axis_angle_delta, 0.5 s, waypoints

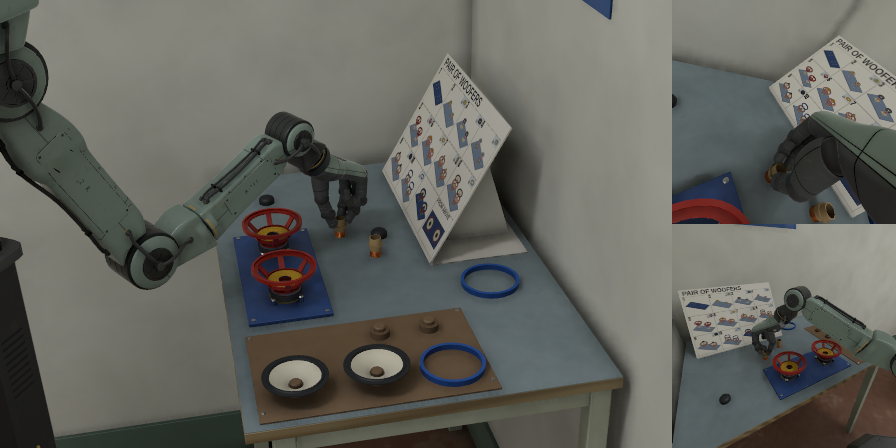R 671 -235 42, 3 -1 -100, 94 -34 4, 14, tips 20 39 149, 30 72 150, 9 72 150, -13 48 74. Base. Camera -947 -1022 999, 79 39 -48, 42 -91 -5

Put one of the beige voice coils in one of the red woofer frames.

position: 0.0 0.0 1.6; gripper: 0.0; thumb: 0.1 0.7 -0.2; index: 0.0 -0.5 -0.2; middle: -0.1 -0.4 -0.2; ring: 0.0 0.2 -0.6
base: 0.0 0.0 0.0
